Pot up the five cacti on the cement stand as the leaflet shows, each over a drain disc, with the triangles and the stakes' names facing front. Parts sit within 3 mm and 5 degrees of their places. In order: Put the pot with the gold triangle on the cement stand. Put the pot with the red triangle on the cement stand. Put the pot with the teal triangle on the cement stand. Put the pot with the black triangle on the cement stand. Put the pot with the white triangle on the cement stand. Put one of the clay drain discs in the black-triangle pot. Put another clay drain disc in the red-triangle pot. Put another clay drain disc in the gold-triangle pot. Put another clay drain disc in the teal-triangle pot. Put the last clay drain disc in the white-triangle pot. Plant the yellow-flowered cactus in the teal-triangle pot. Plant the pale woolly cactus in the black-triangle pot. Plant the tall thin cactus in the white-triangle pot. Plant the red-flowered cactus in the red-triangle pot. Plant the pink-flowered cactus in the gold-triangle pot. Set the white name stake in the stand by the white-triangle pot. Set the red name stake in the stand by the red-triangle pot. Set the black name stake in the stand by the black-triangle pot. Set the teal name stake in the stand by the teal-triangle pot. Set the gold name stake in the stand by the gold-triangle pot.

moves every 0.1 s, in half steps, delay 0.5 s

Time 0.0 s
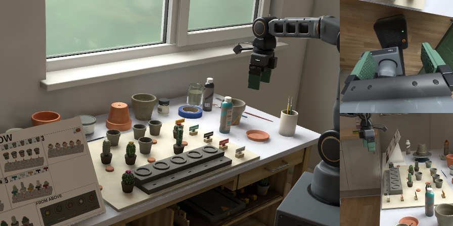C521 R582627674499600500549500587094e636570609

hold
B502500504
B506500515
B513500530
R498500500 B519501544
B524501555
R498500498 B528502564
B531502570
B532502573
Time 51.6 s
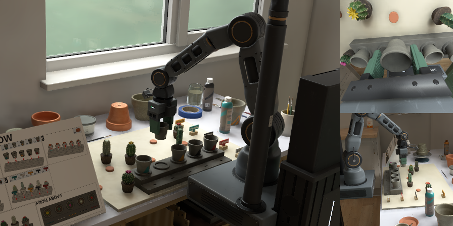C521 R502674668500600500576500565054e563573640

R502538488500510502500
R502522498
hold
hold
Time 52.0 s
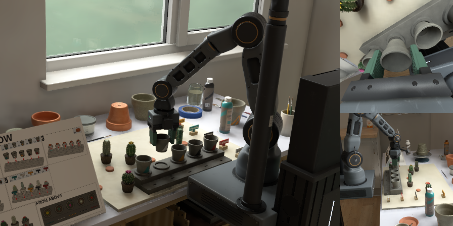C521 R503682654501600500595499531054e561573636

R500502498500496500500
R501508496500492500500
R501512496
R500514498500498500500
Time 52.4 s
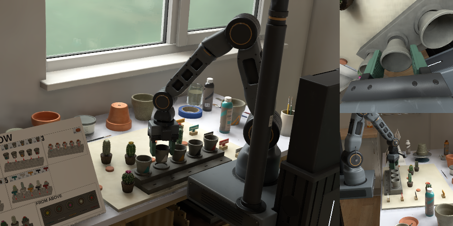C521 R504687652500600500596500527054e558574637

R500514500
R500512500
R500508500
R500506500
hold
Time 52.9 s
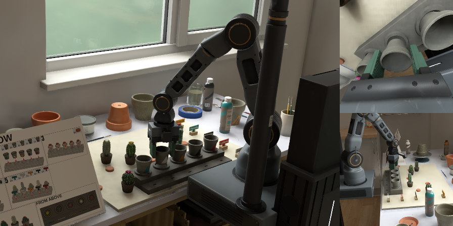C521 R504689651500600500595500531054e556575637

hold
R500502500500500500510
hold
hold
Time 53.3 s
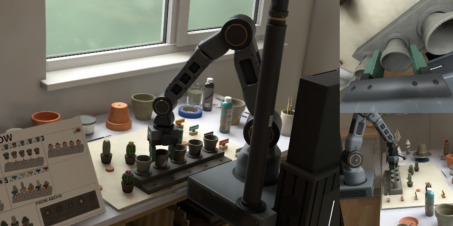C521 R504691651500600500595500531054e555575638

hold
hold
hold
hold
hold
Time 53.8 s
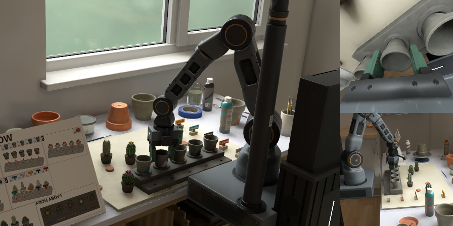C521 R504692651500600500595500531062e555575638

R502478502
R501456504
R498452520500498500500
R492460541500494498500
R489474571500490498500
R489486596500486500500
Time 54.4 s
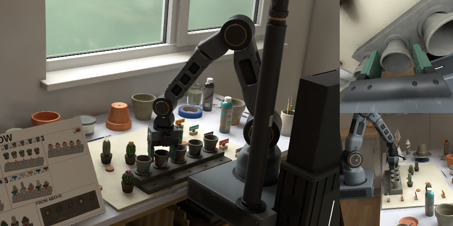C521 R504691651500600500595500531064e555575638

R489496606500482500500
R487500607500480500500
R487504605500478500500
R487508607500478500500
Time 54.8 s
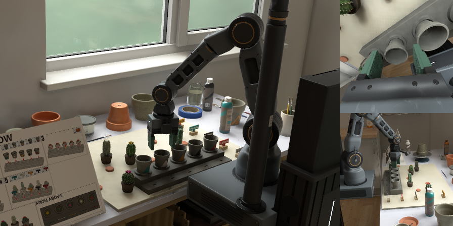C521 R502681660500600500594500535064e560574639

R489516606500478500500
R487524605502478500500
R487534603502482500500
R487544595502484500500
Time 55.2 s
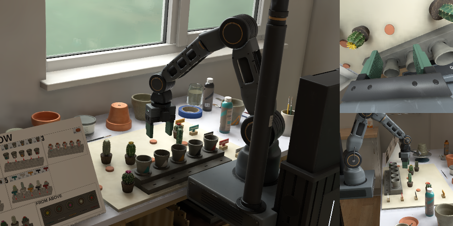C521 R499681683500600499588500548064e554577648

R489560583502486500500
R492568566502490500500
R495562538
R497546516
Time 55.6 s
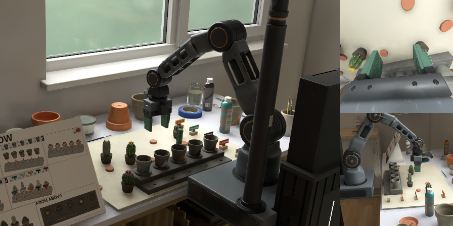C521 R496685706500600499579500561064e547585661

R498524502
R500510500
hold
hold
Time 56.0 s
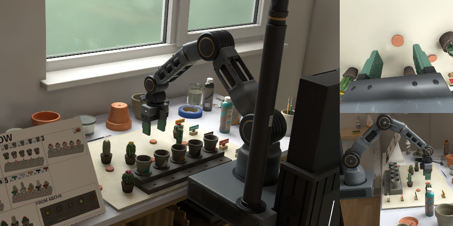C521 R495698720500600499575500567064e541596673

R500500498500500500482
hold
hold
hold
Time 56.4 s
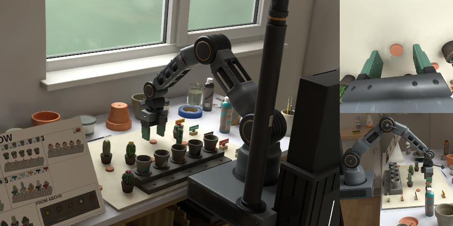C521 R494702720500600500575500567064e540598674

hold
R500500502
hold
R503508496
R505514493
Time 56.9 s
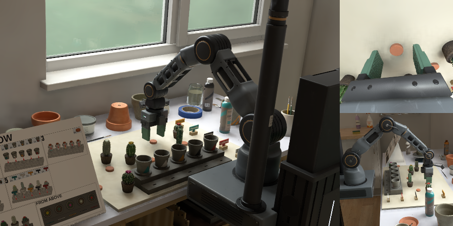C521 R494702720500600500575500567055e540598674

R503518494
R500516498
R500514500
R500508500
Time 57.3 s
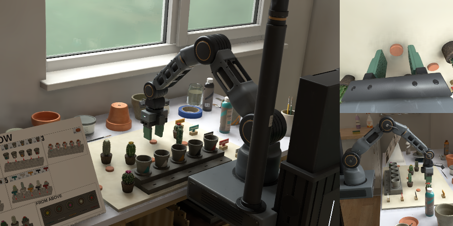C521 R494702720500600500575500567046e540598674

R500504500
hold
hold
hold
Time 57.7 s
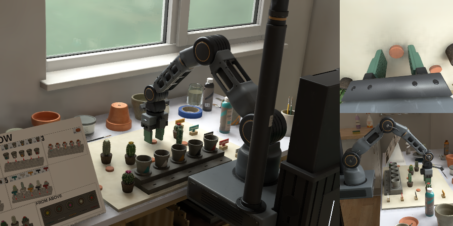C521 R495705719500600500575500567046e539600674

R500500500500500500460
R500500500500500500460
R500500500500500500460
hold
hold
R500498500500500500462
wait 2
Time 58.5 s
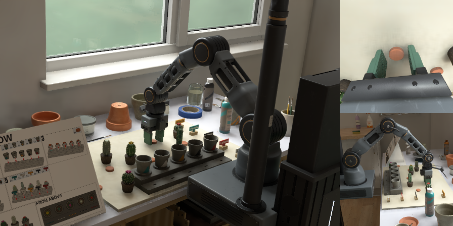C521 R495706719500600500575500567046e539600675

R500490500
R500468500
R505442493
R515420484
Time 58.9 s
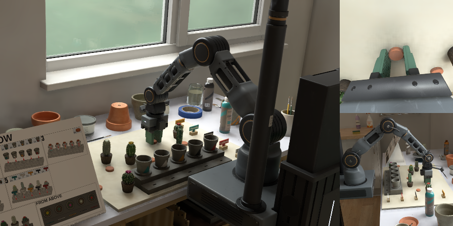C521 R495706719500600500575500567029e539600675

R528410470
R538412458
R548426446
R559442435
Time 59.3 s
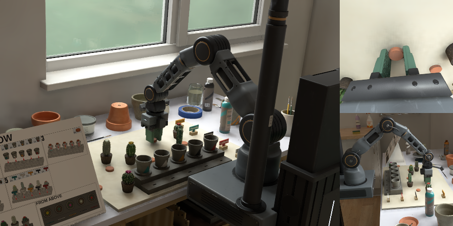C521 R495701719500600500575500567028e542596672

R566460429
R571480425
R571494421
R572502420
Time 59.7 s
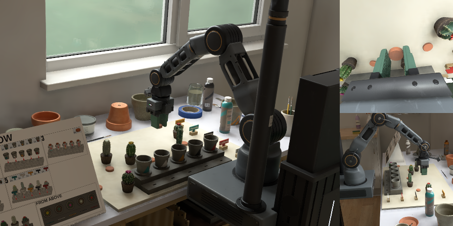C521 R502683712499600501575500567028e552583661

R571508421
R566514427
R551520444
R530524469
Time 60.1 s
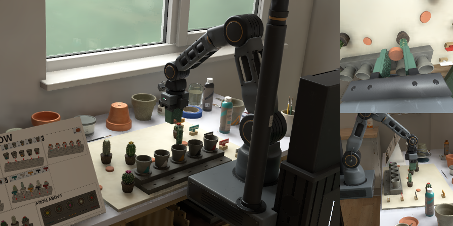C521 R516676697500600501575500567028e565574647

R512522488
hold
hold
R500500500
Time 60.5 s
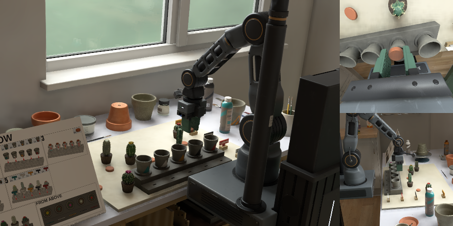C521 R531678681500600500575500567028e576571636

hold
R500504500
R500508500
R500514502
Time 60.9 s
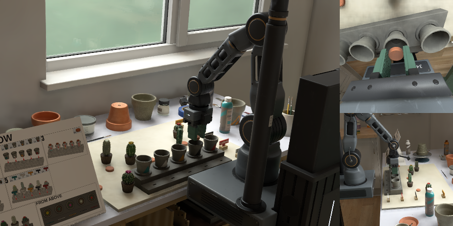C521 R534681678500600500575500567028e575571637

R500516500
R500514500
R500510500
R500506500
hold
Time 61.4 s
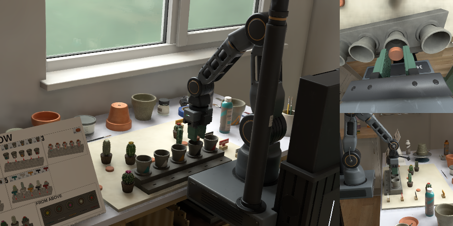C521 R533682678500600500575500567028e574571638

hold
R500500500500500500511
hold
hold
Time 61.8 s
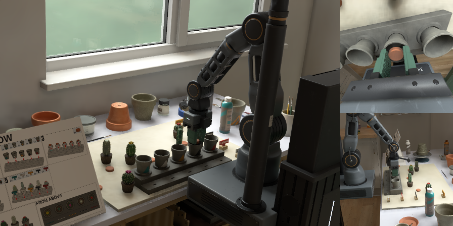C521 R533685678500600500575500567028e573571640

hold
hold
hold
hold
hold
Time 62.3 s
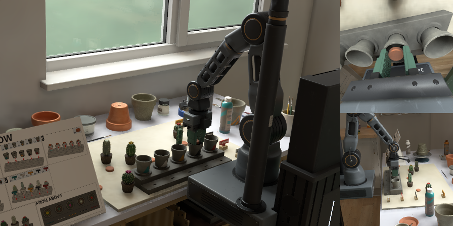C521 R533685678500600500575500567033e573571640

R502482502500500500506
R500464510498498500500
R493456537498492500500
R485460569496486497500
R482474588495480495500
R482488596495474493500
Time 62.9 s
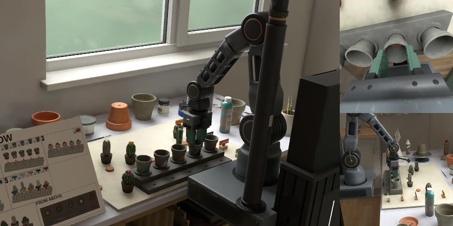C521 R533684679500600500575500567039e574571639

R482506598495472493500
R483526594495474493500
R485552583497478495500
R487572571499482496500
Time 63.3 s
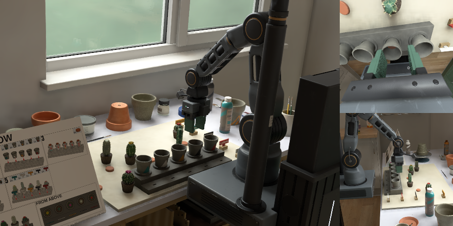C521 R531676689501600498569501572045e574571640

R491584551500488498500
R492586531500494498500
R496570513
R499548504
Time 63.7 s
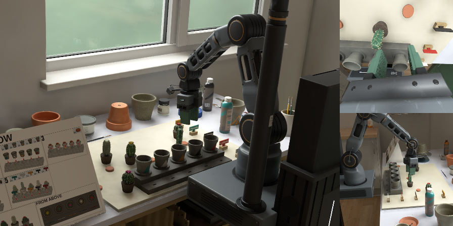C521 R527679709507600494554501584045e564576655

R500524500
hold
hold
hold
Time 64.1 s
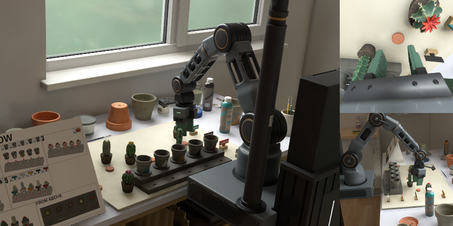C521 R525698719510599494547501588045e554589673

R506508501
R508516501
R506518501
R504516501
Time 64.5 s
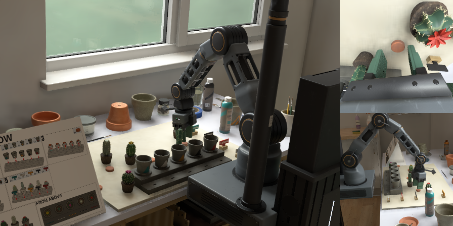C521 R525701719510599495547500588045e553590674

R504512501
R502510500
hold
hold
hold
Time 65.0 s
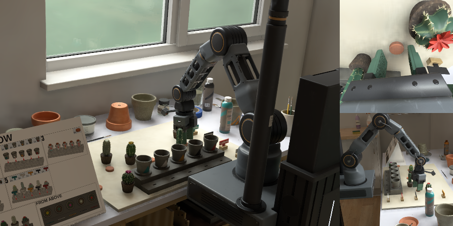C521 R526704720510599495547500588045e553591676

R500500500500500500460
R500500500500500500460
R500500500500500500460
hold
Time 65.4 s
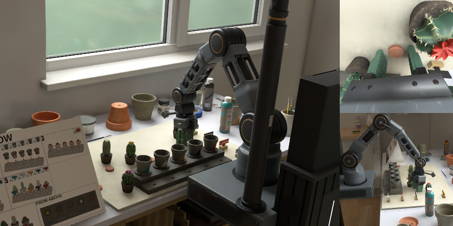C521 R527706720510599495547500588045e553592676

hold
R500500500500500500463
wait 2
R500488498
R500466498
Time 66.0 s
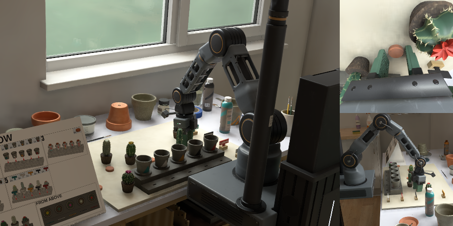C521 R527706720510599495547500588029e553592676

R505438493
R511414486
R523406472500502500500
R535410455500504500500
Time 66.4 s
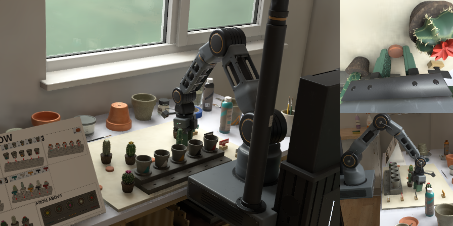C521 R527705720510599495547500588028e553592676

R547430442500506500500
R558458425498508500500
R564482418498508500500
R564496418498508500500
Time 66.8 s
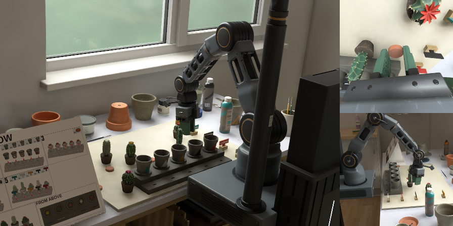C521 R529688716509599495548500588028e559582666

R551508434498506498500
R530518459
R513518482
hold
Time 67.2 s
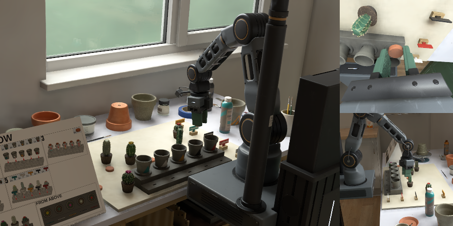C521 R541678701508600495552500585028e571573649

R502502498
hold
hold
R500506500
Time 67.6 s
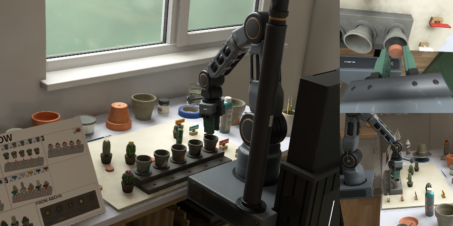C521 R549680692509599494554500584028e575571643

R502512500
R502516500
R500516500
R498512500
R500508500
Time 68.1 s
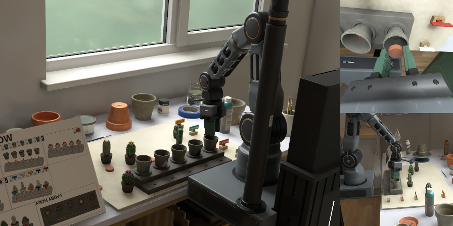C521 R549681691509599494554500584028e575571643

R500504500
hold
hold
R500500500500500500511
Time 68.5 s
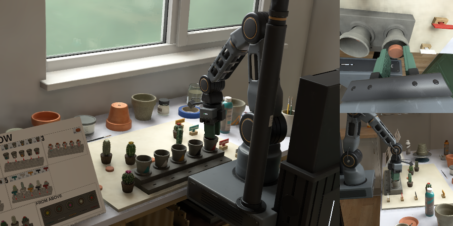C521 R549684691509599494554500584028e573572645

hold
hold
hold
hold
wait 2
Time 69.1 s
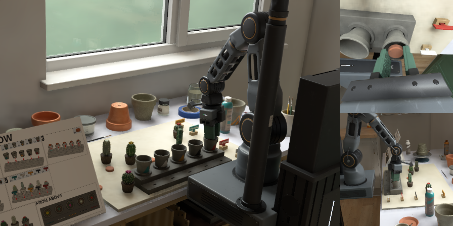C521 R549685691509599494554500584028e573572646

hold
R494486499500502500507
R482476497500508500500
R453480487502518500500
R424492480502530500500
R411498476500542500500
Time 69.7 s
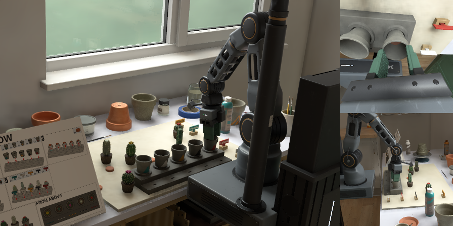C521 R549685691509599494554500584039e573572646

R411500476498548502500
R411500476500552502500
R411502476500554500500
R411508476500554500500
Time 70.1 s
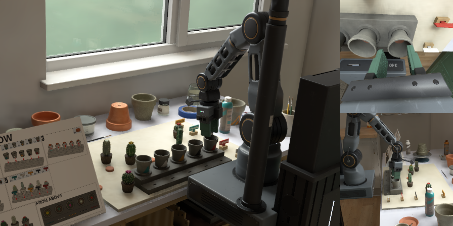C521 R544681690509599494560500580046e573572644

R411518476500552502500
R415530476500546502500
R418544479500540502500
R430560483500532502500
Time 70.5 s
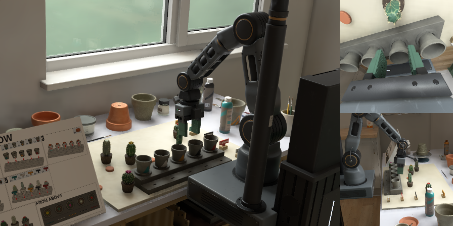C521 R523681684506599491586499551046e564574647

R446570486500522500500
R469564490500512500500
R489546496
R498524500
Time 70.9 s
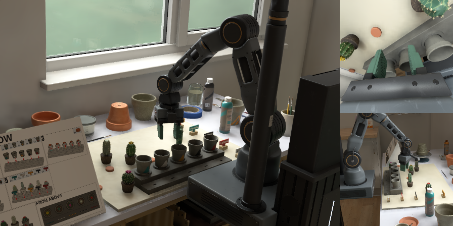C521 R504686678502599490599499517046e552579650

hold
hold
hold
hold
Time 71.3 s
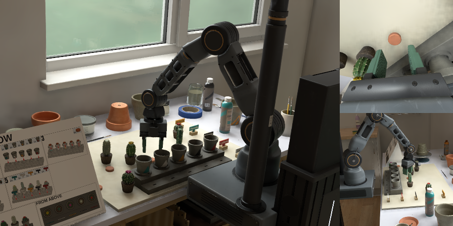C521 R494699676501599489600499503046e541586654

R503508507
R504516511
R503520509
R500518500
R500512498
